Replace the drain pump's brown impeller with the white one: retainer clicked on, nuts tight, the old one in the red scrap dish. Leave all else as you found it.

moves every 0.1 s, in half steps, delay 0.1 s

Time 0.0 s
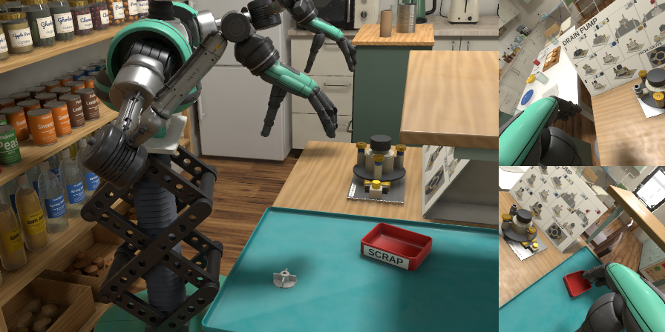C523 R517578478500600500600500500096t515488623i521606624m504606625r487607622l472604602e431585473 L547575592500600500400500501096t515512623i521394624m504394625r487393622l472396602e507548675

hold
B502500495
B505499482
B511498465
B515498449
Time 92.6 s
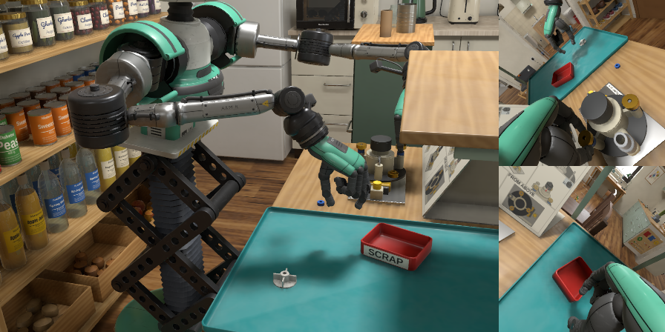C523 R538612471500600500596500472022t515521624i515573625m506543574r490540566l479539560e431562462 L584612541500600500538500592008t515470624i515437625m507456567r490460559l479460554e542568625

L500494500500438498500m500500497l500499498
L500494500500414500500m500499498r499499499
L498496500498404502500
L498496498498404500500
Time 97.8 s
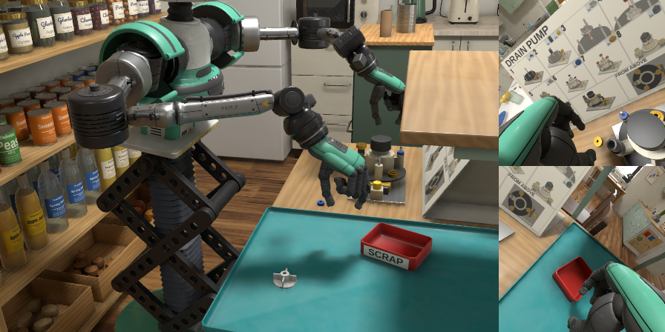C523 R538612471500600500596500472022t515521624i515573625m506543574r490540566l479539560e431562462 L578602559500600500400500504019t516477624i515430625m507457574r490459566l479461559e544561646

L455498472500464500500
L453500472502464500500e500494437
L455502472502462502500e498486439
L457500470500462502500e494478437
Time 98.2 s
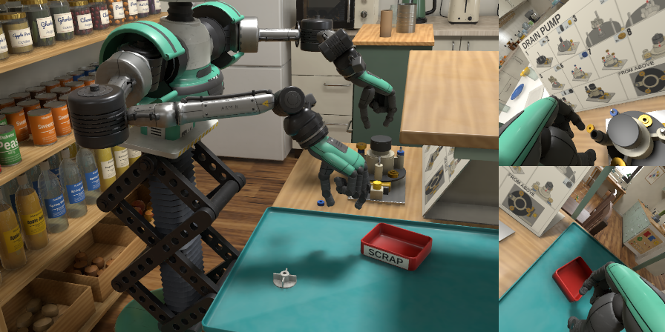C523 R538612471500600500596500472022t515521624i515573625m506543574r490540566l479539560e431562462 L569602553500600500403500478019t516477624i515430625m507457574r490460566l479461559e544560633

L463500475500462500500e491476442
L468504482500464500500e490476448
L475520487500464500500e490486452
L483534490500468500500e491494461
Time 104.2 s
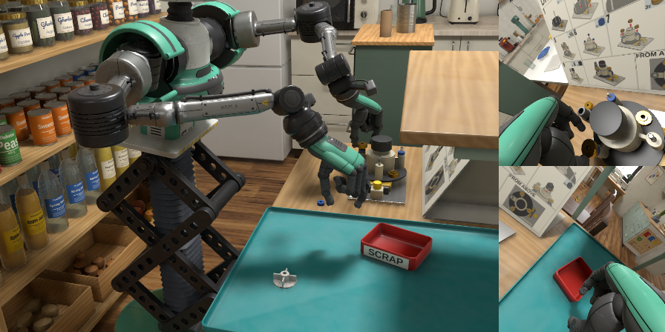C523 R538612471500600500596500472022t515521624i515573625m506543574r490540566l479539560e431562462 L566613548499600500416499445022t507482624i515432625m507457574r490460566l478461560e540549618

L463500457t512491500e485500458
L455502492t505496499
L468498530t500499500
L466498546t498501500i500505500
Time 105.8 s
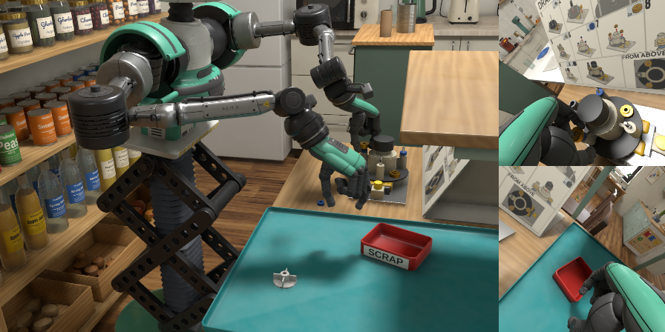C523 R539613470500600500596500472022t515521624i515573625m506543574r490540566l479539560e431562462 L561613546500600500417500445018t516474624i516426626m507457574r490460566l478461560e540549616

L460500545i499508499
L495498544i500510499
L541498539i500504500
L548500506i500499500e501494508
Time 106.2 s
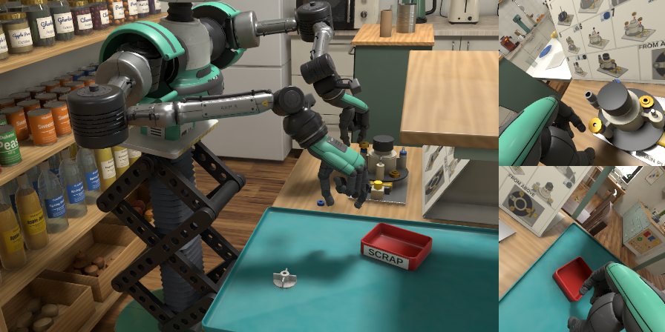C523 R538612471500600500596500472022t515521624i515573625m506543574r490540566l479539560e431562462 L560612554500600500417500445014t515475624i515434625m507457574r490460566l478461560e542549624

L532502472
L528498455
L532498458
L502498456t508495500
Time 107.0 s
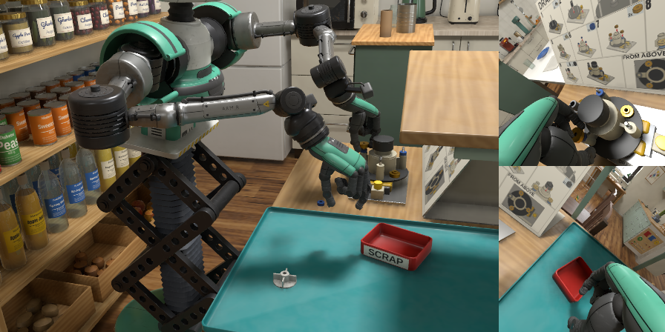C523 R539613470500600500596500472022t515521624i515573625m506543574r490540566l479539560e431562462 L561613546500600500417500445018t516474624i516426626m507457574r490460566l478461560e540550616

L462500544i499508499
L497498542i500509499
L539498539i500503500
L547500508i500499500
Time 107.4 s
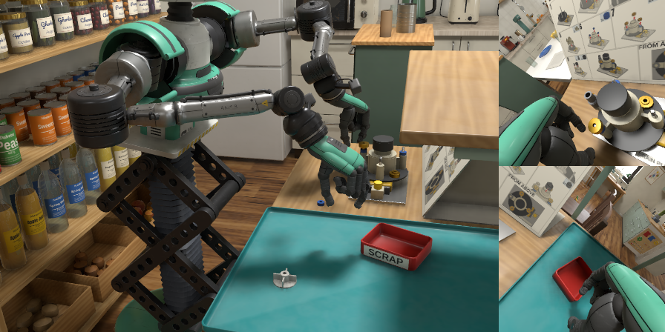C523 R538612471500600500596500472022t515521624i515573625m506543574r490540566l479539560e431562462 L560612554500600500417500445014t515475624i515433625m507457574r490460566l478461560e542548624

L530500471
L528500455
L532498456
L502498456t508495500
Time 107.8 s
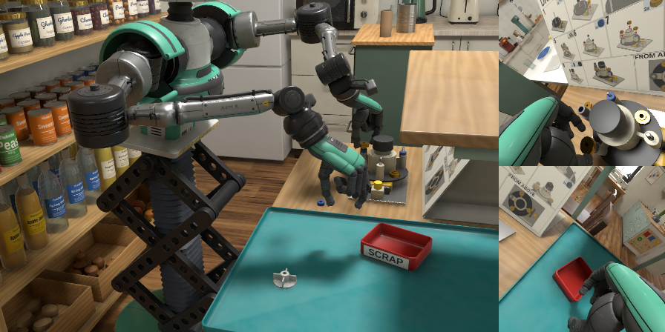C523 R538612471500600500596500472022t515521624i515573625m506543574r490540566l479539560e431562462 L566612548499600500417499445022t511481625i515432625m507457574r490460566l478461560e540550618

L463500461t507492499e486498464
L454500494t502497500
L468498530t499500500
L468500546i500504499
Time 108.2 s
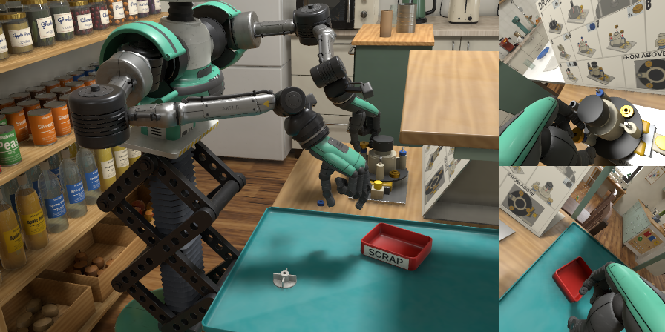C523 R539613470500600500596500472022t515521624i515573625m506543574r490540566l479539560e431562462 L561612546500600500417500445018t516474624i516426626m507457574r490460566l478461560e540549616

L457500541i499507499
L465500522i500509499
Li500504500
L498500500i500499500
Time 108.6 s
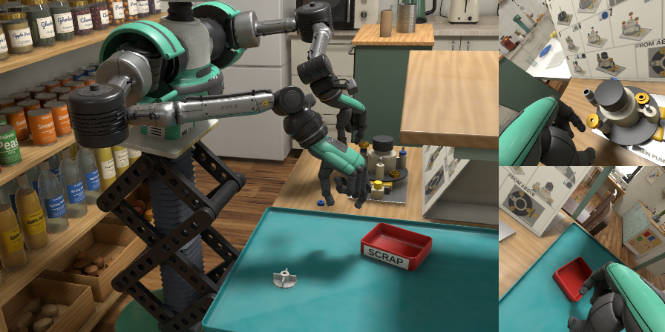C523 R538612471500600500596500472022t515521624i515573625m506543574r490540566l479539560e431562462 L554613551500600500417500445014t515475624i515434625m507457574r490460566l478461560e541549621

hold
L505500505
L533498522500502500500
L562500534500504500500e507490537
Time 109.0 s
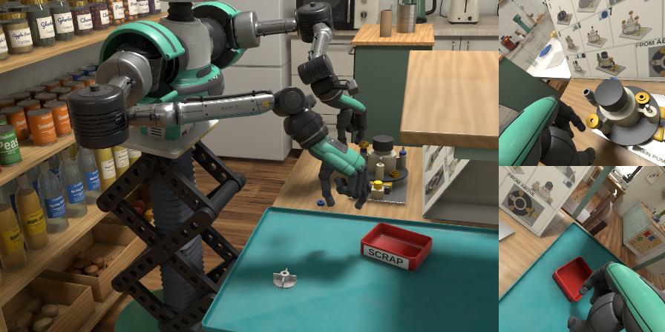C523 R538612470500600500596500472022t515521624i515573625m506543574r490540566l479539560e431562462 L557613553500600500416500445015t515475624i515432625m507457574r490460566l478461560e541549622

L555500509
L532500470500502500500
L526498453
L530498453
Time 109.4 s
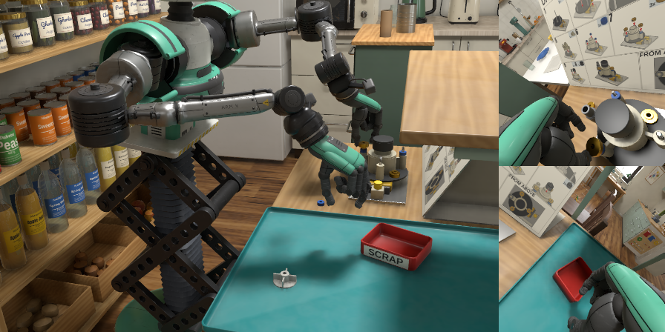C523 R538612471500600500596500472022t515521624i515573625m506543574r490540566l479539560e431562462 L565613551498600501415499447020t504479624i515432625m507457574r490460566l478461560e541549621

L502498452t511495500
L465500457t512489500
L455500492t505495500
L468500530t501499500i501504500
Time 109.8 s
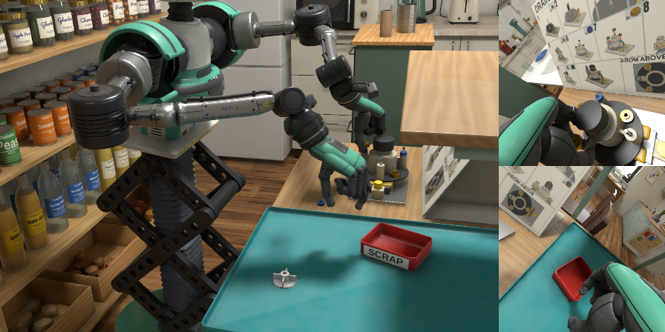C523 R539613470500600500596500472022t515521624i515573625m506543574r490540566l479539560e431562462 L562613544499600501415500447016t517474624i515428626m507457574r490460566l478461560e539550615

L470498547t498501500e513488544
L464500544i500506499
L499500542i500508499
L542498537i500503499
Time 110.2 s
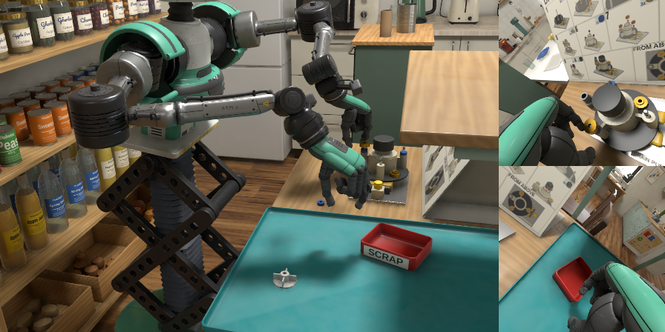C523 R538612471500600500596500472022t515521624i515573625m506543574r490540566l479539560e431562462 L558613553500600500415500447014t516474624i516433625m507457574r490460566l478461560e542548623

L546500506i499499500
L530500470
L526498455
L532498456
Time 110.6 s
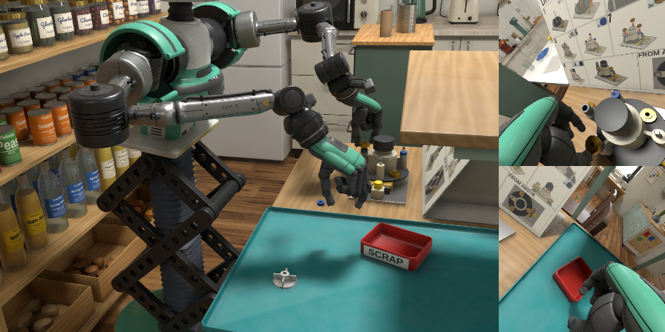C523 R538612471500600500596500472022t515521624i515573625m506543574r490540566l479539560e431562462 L565613550499600500415499447021t507480624i515432625m507457574r490460566l478461560e541549621

L502500454t509494500
L463502461t508490499e487498462
L454500494t502496499
L470496530t499499500
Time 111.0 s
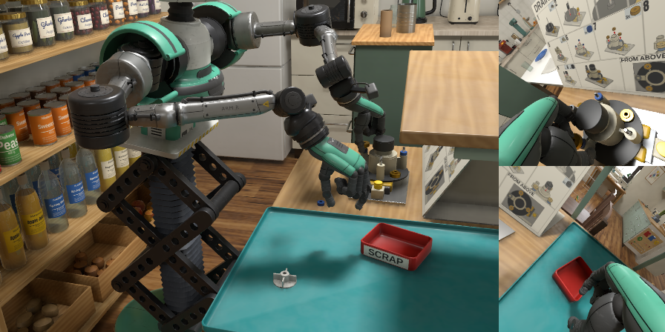C523 R539612470500600500596500472022t515521624i515573625m506543574r490540566l479539560e431562462 L562613544499600500415500447016t517474624i514429626m507457574r490460566l478461560e539549615

L470498545t498501500i501504499
L464500544
L497500542i500507499
L541498539i500503500
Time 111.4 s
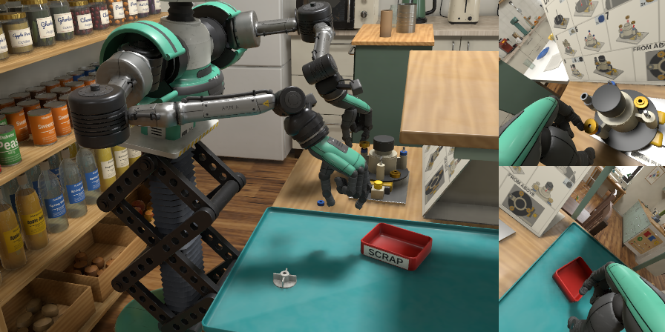C523 R538612471500600500596500472022t515521624i515573625m506543574r490540566l479539560e431562462 L558612553500600500415500447015t515475624i515432625m507457574r490460566l478461560e542549623

L548500506i500500501
L530500470i500499500e492496467
L526500453
L532498456
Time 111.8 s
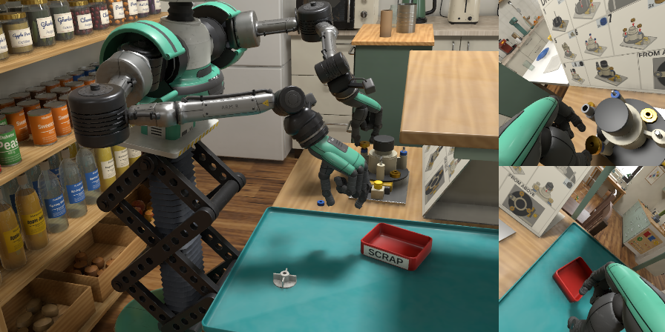C523 R538612471500600500596500472022t515521624i515573625m506543574r490540566l479539560e431562462 L565613551499600501415499447020t506480624i515432625m507457574r490460566l478461560e541549621

L502498454t511494501
L463500459t510490500
L454500494t503496500
L470500532t499500499
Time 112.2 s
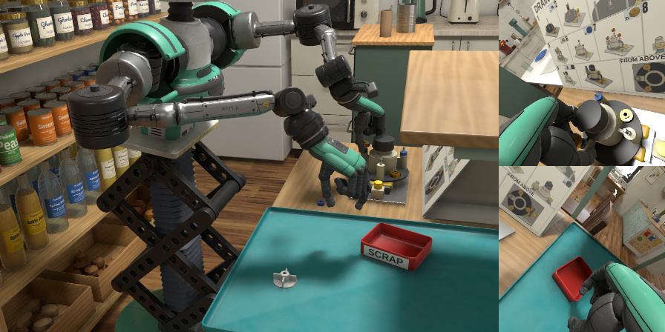C523 R539613470500600500596500472022t515521624i515573625m506543574r490540566l479539560e431562462 L562612544499600500415500447015t518474625i515431625m507457574r490460566l478461560e539550615

L470498547t498501500
L462500546t498501500e510492535
L499498542i499507499e509490541
L541498539i500503500e509496541
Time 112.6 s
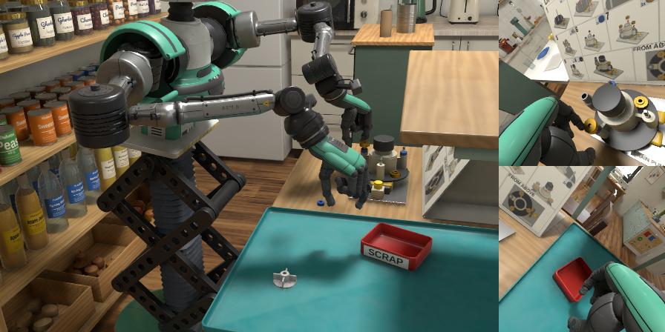C523 R538612471500600500596500472022t515521624i515573625m506543574r490540566l479539560e431562462 L558612553500600500415500447016t515475624i515431625m507457574r490460566l478461560e542548623

L548500506e501498506
L530502470
L528498453
L532498456
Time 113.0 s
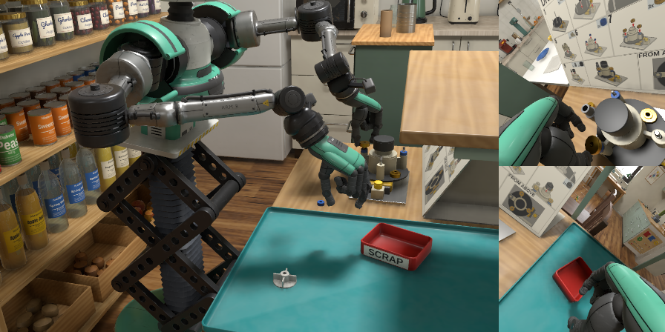C523 R538612471500600500596500472022t515521624i515573625m506543574r490540566l479539560e431562462 L565612550499600501415499447021t507480624i515432625m507457574r490460566l478461560e541549620

L502498456t510493500
L461502461t506491499
L454500494t502497500
L470498532t499500500i500499500
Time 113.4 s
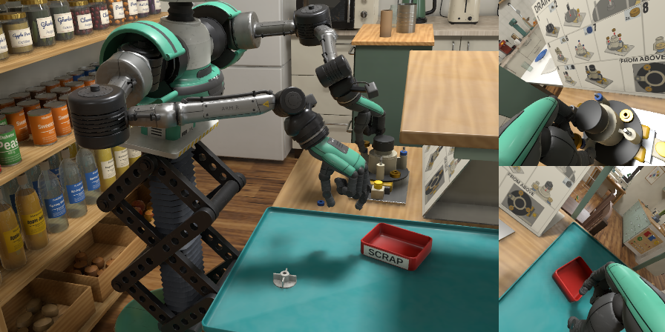C523 R539613470500600500596500472022t515521624i515573625m506543574r490540566l479539560e431562462 L562612544499600500415500447014t517474624i515431626m507457574r490460566l478461560e539550615

L470498547t498501500i500501500e513490544
L464500542e509490537
L499500540i500507499e509494539
L542500537i500502499e509498541
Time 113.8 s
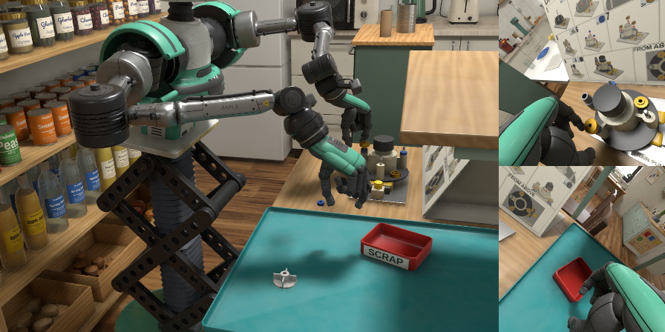C523 R538612471500600500596500472022t515521624i515573625m506543574r490540566l479539560e431562462 L558612553500600500415500447015t515475624i515432626m507457574r490460566l478461560e542548623

L548500506e501498506
L530500470i500499500
L526498455
L535498460
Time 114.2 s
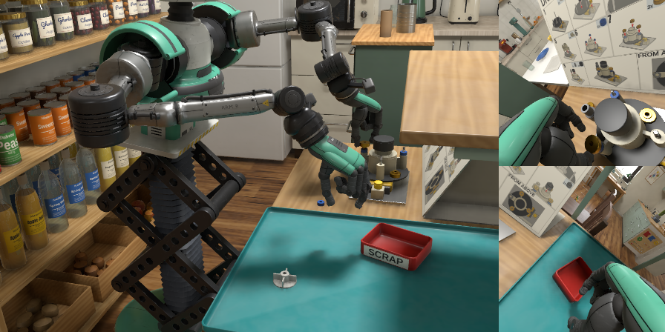C523 R538612471500600500596500472022t515521624i515573625m506543574r490540566l479539560e431562462 L565612550499600500415499447022t511481625i515432625m507457574r490460566l478461560e541549620

L518500470t505492499
L486504482500502500500t503492499
L467502504498516500500t501498500
L469500522498536500500t499500500
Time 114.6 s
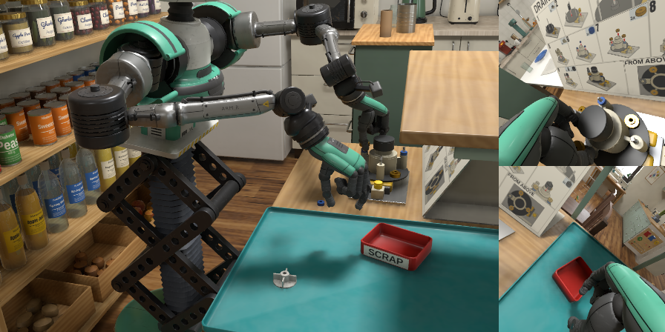C523 R539613470500600500596500472022t515521624i515573625m506543574r490540566l479539560e431562462 L565613546499600500413499450014t516474624i515432625m507457574r490460566l478461560e540550618

L483498522500566500500e515478574
L495498509500586500500t499501500e512478580
L500498502500564500500
L500500500500526500500
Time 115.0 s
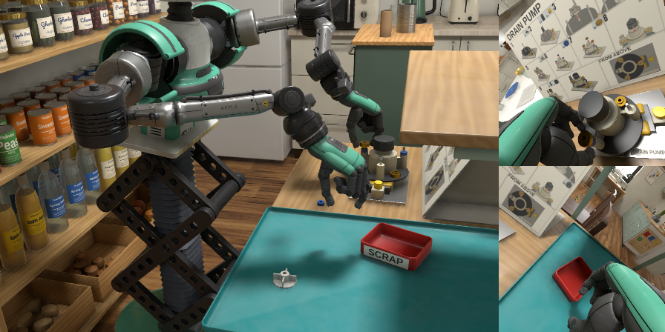C523 R538612471500600500596500472022t515521624i515573625m506543574r490540566l479539560e431562462 L563613549499600501400499496015t515474624i515432625m507457574r490460566l478461560e543546632

hold
hold
L500500500t500498500i500502500
L504500500t500496500i500504500
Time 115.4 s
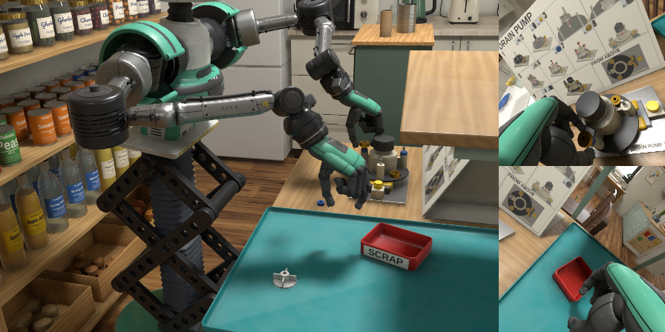C523 R538612470500600500596500472022t515521624i515573625m506543574r490540566l479539560e431562462 L563613549499600501400499498014t515474624i515432625m507457574r490460566l478461560e543546632

Lt500496500
Lt500499500i500504500
Lt500496499i500503499l501500499
L500500500500498500500t501490497i501508497m500500497r500500497l501500497
L500496500500486500500t501484495i502513495
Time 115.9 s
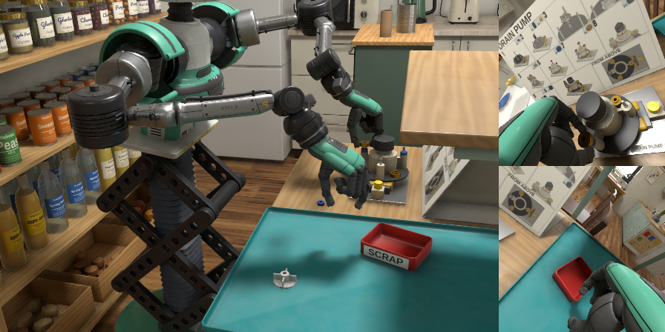C523 R538612470500600500596500472022t515521624i515573625m506543574r490540566l479539560e431562462 L563613549499600501400499497010t515472624i515437625m507457574r490460566l479461559e543546632

L500494500500466500500t501484496i502513496m500500497r500500497l501500497
L502494500500434500500t501484496i502513496m500500497r500500497l500500497
L502498500500408500500m500500497r500500497e485514424
L500498500500396498500m500500497r500500497l500500498
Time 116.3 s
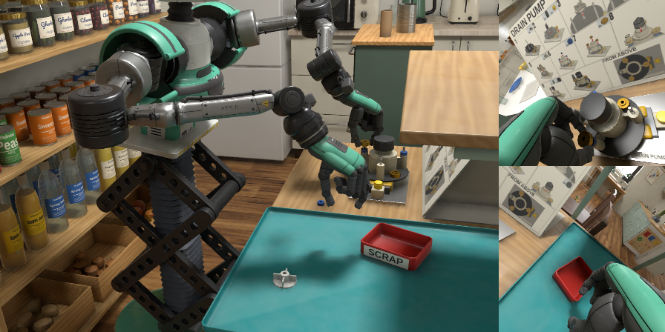C523 R538612471500600500596500472022t515521624i515573625m506543574r490540566l479539560e431562462 L563612549499600500406499465009t515471624i516438624m507457570r490460561l479461555e541548622

L500498500502394498500t503483495m500500497r500500497l500499498e473508414
L500500502502392500500e468504417
L502496500500398500500t503484495m500500497r500499498l500499498
L502498500500434500500
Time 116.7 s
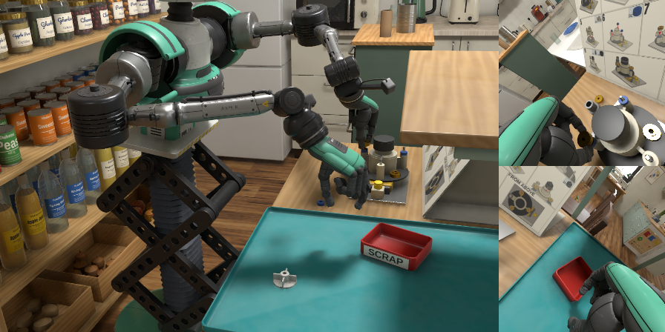C523 R538612471500600500596500472022t515521624i515573625m506543574r490540566l479539560e431562462 L563612549500600500456500410009t514471624i515438624m507456566r490460558l479460553e536551606

hold
Lm500499498r499499499l500499499
hold
L502496500
